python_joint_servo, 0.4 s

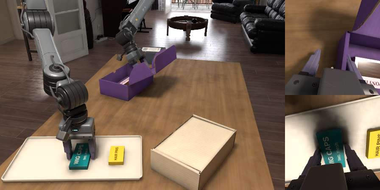R joints 12 14 30 57 -19 -73 -133, 425 -512 20, 0 0 -100, 87 49 0, 63. L joints 41 31 -129 99 36 -66 90, 299 134 37, 58 0 -82, 1 -100 0, 62. Torso joints 646. Base. Camera 902 -964 552, -43 77 -46, 87 49 -1
right.servo_j([0.214, 0.243, 0.527, 0.990, -0.340, -1.281, -2.329])
right.gripper.move(0.063)
left.servo_j([0.721, 0.545, -2.246, 1.727, 0.631, -1.154, 1.570])
left.gripper.move(0.062)
torso.move(0.646)
base.move(0.000, 0.000, 0.000)

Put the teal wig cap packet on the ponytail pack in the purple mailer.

right.gripper.move(0.058)
